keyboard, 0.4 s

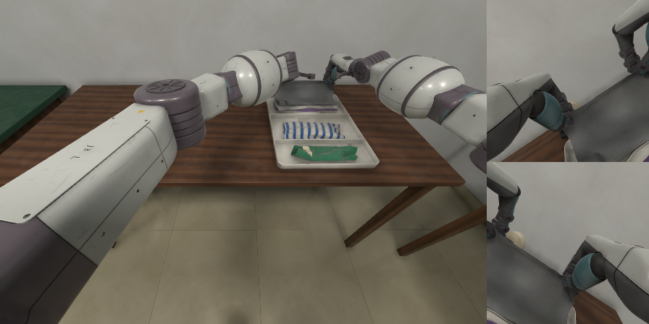R 392 398 868, -6 87 50, -9 -50 86, 0, tips 21 49 154, 25 65 155, 6 61 155. L 187 399 865, 5 87 49, -9 50 -86, 0, tips 20 -47 153, 31 -62 155, 6 -60 154. Base. Head 0 49. Camera 1322, 0 75 66, 100 0 0

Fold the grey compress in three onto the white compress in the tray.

R> f1 w1 L> f1 w1
